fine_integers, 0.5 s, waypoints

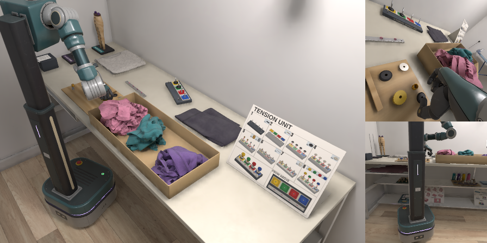R 190 -195 847, 0 0 -100, 15 -99 0, 23, tips 17 21 106, 17 73 107, 6 44 74, -10 40 66, -21 39 60. Base. Camera -912 -1323 1827, 70 39 -60, 48 -87 0
19029,-19527,84661,31296,2406,-17,2292,1676,2056,10634,1712,7325,10728,621,4371,7420,-974,4005,6565,-2146,3906,5967,0,0,0

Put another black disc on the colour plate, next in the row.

17921,-18686,82335,31306,1957,-152,2262,1663,2130,10633,1714,7329,10724,622,4340,7388,-983,4006,6479,-2104,3914,5898,5,19,7
